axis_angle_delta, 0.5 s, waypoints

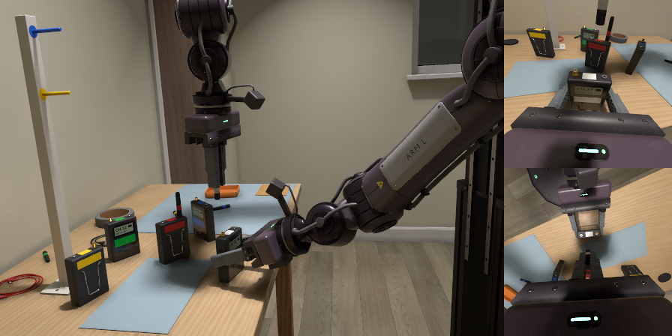R 408 -59 961, 2 -2 -100, 54 84 0, 8. L 395 -46 826, 80 -48 -36, -52 -86 0, 64. Base. Camera 400 689 1145, -7 -97 -22, -99 9 -6

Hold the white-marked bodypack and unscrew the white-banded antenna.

right position: 1.9 -11.4 -0.4; rotation: -0.05 -0.16 -0.99 37.9; gripper: 0.0
left position: -2.4 -1.0 0.5; rotation: -1.00 0.02 0.03 0.5; gripper: 5.4
base: 0.0 -0.1 0.0
